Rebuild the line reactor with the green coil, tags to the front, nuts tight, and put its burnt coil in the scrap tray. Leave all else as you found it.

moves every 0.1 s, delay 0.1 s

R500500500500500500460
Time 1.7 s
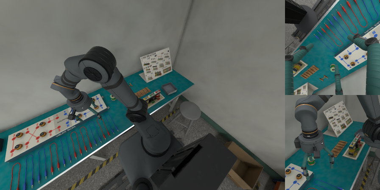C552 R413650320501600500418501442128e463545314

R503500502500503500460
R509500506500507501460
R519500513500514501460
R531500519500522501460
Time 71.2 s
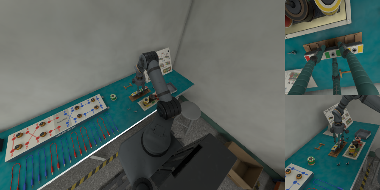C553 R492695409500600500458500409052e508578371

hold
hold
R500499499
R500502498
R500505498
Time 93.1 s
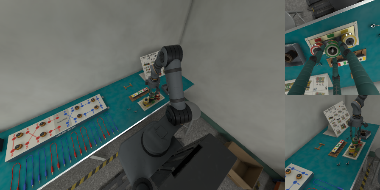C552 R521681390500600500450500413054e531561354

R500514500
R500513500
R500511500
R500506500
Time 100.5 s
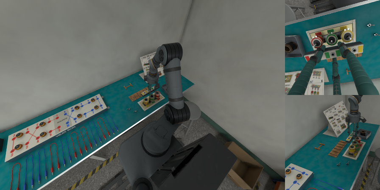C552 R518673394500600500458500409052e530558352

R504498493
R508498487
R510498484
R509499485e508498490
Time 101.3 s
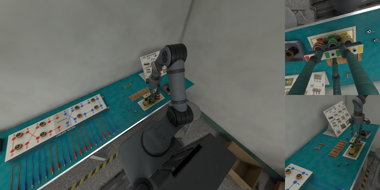C552 R522675388500600500458500409052e533557348

R500507499
R500508499
R500505499
R500501500
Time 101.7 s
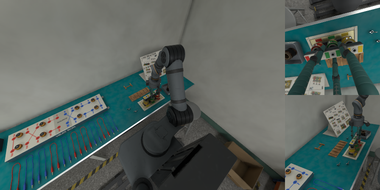C552 R522679388500600500458500409052e532559351

hold
hold
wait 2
R501497499
R501500499
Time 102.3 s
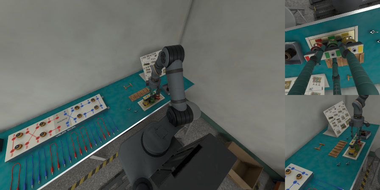C552 R522680388500600500458500409052e532560351

R501502500
R500505499
R500509499500500500500
R500512500
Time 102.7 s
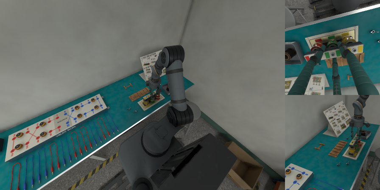C552 R522681388499600501458500409052e533560352

R501507500
hold
R501499499
hold
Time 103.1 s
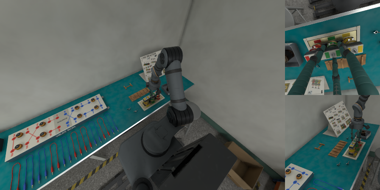C552 R522685388499600500458500409052e532563354

hold
R500502499500500500510
hold
hold
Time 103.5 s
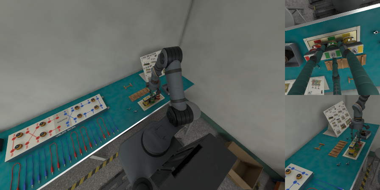C552 R522685388500600500458500409056e532563355

R500500500
R500498500
R500494500
R500489500
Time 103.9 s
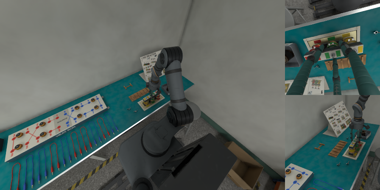C552 R522685388500600500458500409062e532563354

R500485500
R501478501500501500500
R501470505500502500500
R502471513500503500500
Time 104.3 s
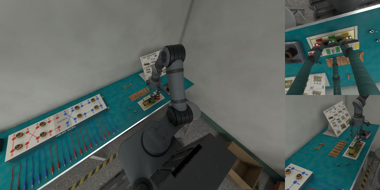C552 R523677388499600500457500410062e533559351

R504480525500504500500
R506491537500505500500
R507500548499505500500
R508506553500505499500
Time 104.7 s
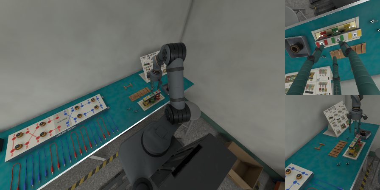C552 R525669401499600500452500413062e534558353

R509512553501506499500
R508519550501506500500
R508526547501505500500
R506534539501505500500
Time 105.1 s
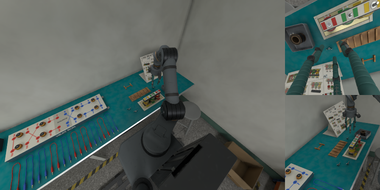C552 R528675423499600499444499417062e533571370

R504542528502505499500
R503538517502504499500
R501527508502503500500
R501515503
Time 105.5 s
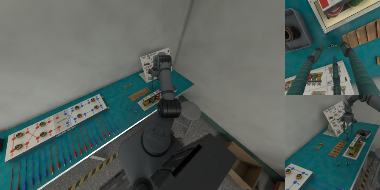C552 R530691433499600499439499421062e532588381

R500507501
hold
hold
hold
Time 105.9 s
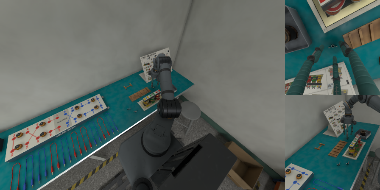C552 R530694434499600500438500421062e532591382

hold
R499507499500501499476
R498514499e499511501
R498517499
R501517500
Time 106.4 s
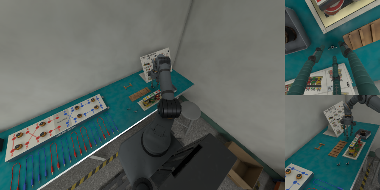C552 R529697433500600500438500422054e532593382

R500514500
R499511500
R500505500
hold
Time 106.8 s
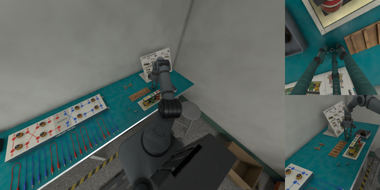C552 R529703433500600500438500422038e532597383

hold
R500500500
R500500500499500500462
hold
